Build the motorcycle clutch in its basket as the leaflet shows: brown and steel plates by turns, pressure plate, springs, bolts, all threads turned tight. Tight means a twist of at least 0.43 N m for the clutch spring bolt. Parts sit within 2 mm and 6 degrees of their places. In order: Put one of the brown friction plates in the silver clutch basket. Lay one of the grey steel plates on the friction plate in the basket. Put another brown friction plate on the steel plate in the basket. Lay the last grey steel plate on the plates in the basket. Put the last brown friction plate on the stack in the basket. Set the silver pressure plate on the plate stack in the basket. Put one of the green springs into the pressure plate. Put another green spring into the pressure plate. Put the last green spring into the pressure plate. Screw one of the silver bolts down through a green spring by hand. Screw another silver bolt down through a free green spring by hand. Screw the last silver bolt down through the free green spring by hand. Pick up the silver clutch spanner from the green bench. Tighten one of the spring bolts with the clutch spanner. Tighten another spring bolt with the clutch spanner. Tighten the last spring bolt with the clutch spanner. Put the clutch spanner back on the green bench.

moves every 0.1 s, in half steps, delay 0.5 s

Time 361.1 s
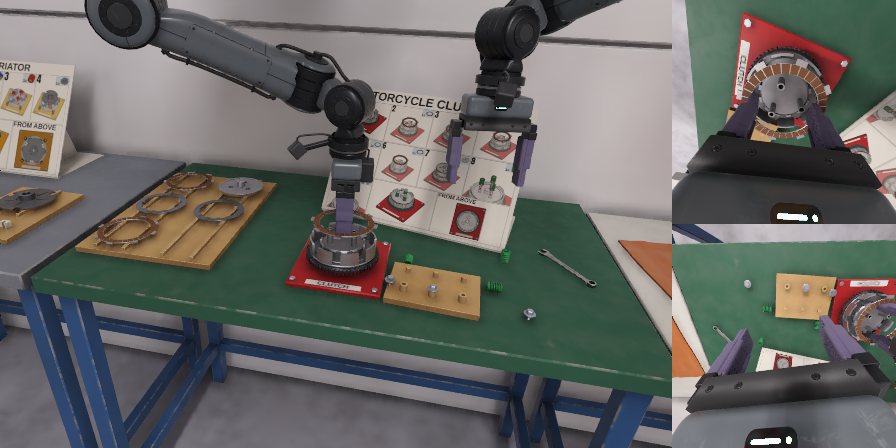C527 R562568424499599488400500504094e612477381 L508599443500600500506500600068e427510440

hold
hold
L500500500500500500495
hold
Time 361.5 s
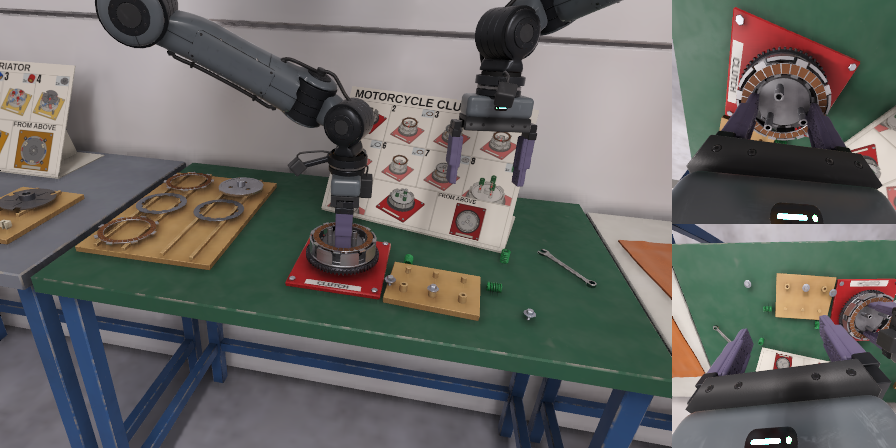C527 R562568424499599488400500504094e612477381 L508606444500600500506501600068e430510441

hold
hold
hold
hold
hold
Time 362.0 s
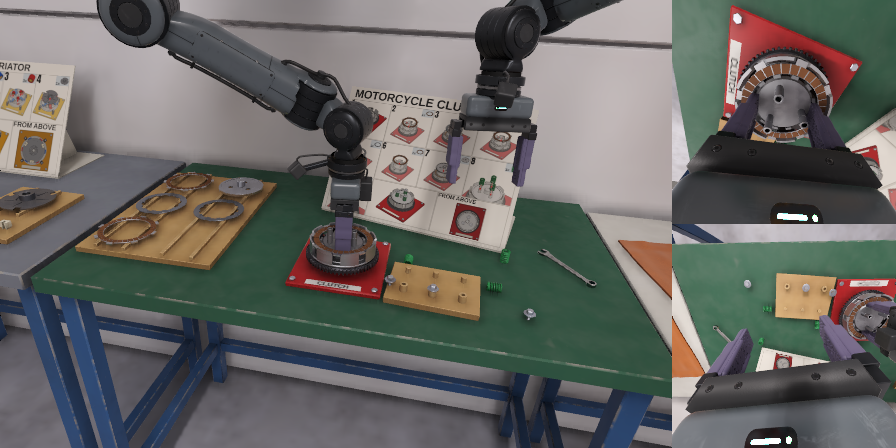C527 R562568424499599488400500504094e612477381 L508607444500600500507500600068e430509442

L500488500500500500504
L500472500
L499456499
L497450500500500500483
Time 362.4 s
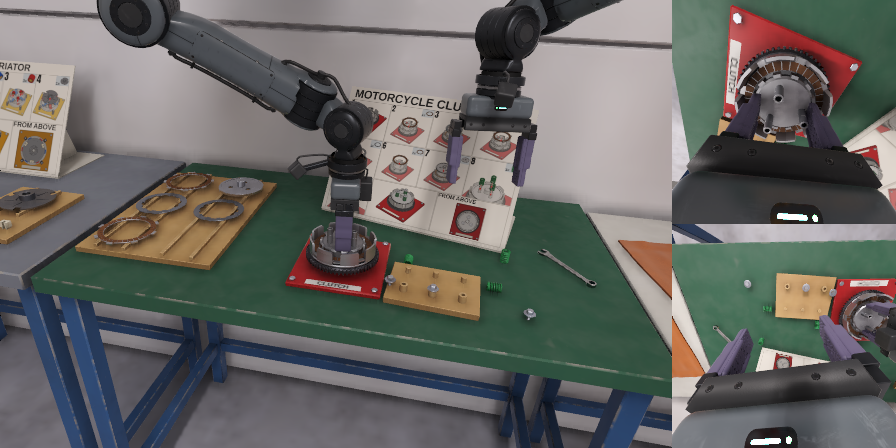C527 R562568424499599488400500504094e612477381 L508607444500600500507500600063e430509442

L489462508
L477480517
L457492531
L436498543e449496508
